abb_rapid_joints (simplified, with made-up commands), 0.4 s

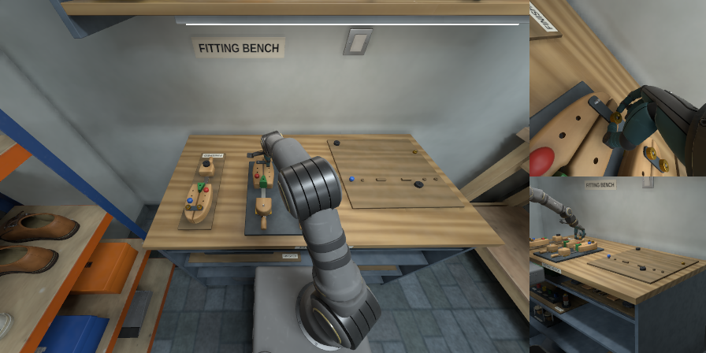R joints -36 32 -24 92 1 24 19, 584 145 60, -1 -1 -100, 100 -1 -1, 12, tips 14 21 91, 15 56 92, 5 37 56. Torso joints 474. Base. Head 0 49. Camera 17 159 623, 65 0 -76, 0 -100 0
MoveAbsJ [-36.3,32.1,-24.1,91.9,1.5,23.9,18.7], v10, fine, tool0;
g_MoveTo 12.3;
Set_thumb [14.5,21.3,90.7];
Set_index [15.0,56.0,91.9];
Set_middle [5.5,36.5,56.0];
Set_torso [473.9];
Set_base [0.0,0.0,0.0];
Set_head [0.1,49.4];

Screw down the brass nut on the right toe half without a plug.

MoveAbsJ [9.4,38.7,23.6,80.7,17.0,37.0,-55.6], v500, fine, tool0;
g_MoveTo 12.0;
Set_thumb [14.5,22.4,90.6];
Set_index [14.0,56.0,91.9];
Set_middle [5.5,36.3,62.2];
Set_base [-0.1,-0.1,0.0];
